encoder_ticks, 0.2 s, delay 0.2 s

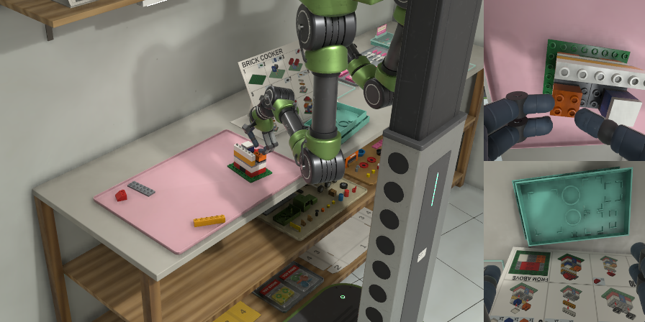R joints 16 6 115 -38 -102 -126, 463 -400 997, 0 0 -100, -9 100 0, 126, tips 0 -75 146, 12 74 147, -12 74 147. L joints -30 -13 114 -18 -62 -153, 418 61 878, 4 -1 -100, 99 -10 5, 18, tips 0 18 128, 12 -17 130, -12 -17 130. Torso joints 701. Base. Camera -833 1528 2034, 57 -63 -53, -74 -68 1
2230,2121,3358,1617,892,617,126,0,-75,146,12,74,147,-12,74,147,1703,1901,3346,1843,1340,311,18,0,18,128,12,-17,130,-12,-17,130,701,0,0,2048

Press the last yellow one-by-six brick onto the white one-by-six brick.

2230,2121,3357,1617,892,618,126,0,-75,146,12,74,147,-12,74,147,1683,1853,3387,1598,1205,783,24,0,21,130,12,-20,131,-12,-20,131,701,0,0,2048
